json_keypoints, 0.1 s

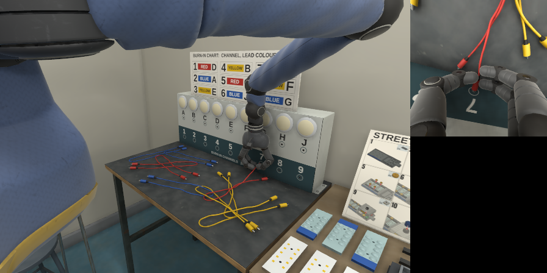R 798 -401 45, 11 -5 -99, 24 97 -2, 1, tips 0 -12 159, 15 11 159, -15 11 162. Base. Camera -148 -495 511, 89 31 -33, 32 -95 -1
{"arm": {"points": [785.2, -394.7, 163.9, 795.9, -410.8, 45.0, 800.9, -390.7, 44.5], "thumb": [0.0, -12.1, 158.9], "index": [15.2, 10.8, 159.2], "middle": [-15.2, 11.3, 162.0]}, "base": [0.0, 0.0, 0.000]}

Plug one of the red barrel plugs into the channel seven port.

{"arm": {"points": [787.4, -395.9, 166.8, 798.2, -411.7, 47.9, 803.0, -392.3, 47.5], "thumb": [0.0, -6.7, 155.9], "index": [15.2, 8.9, 158.0], "middle": [-15.2, 3.3, 157.9]}}
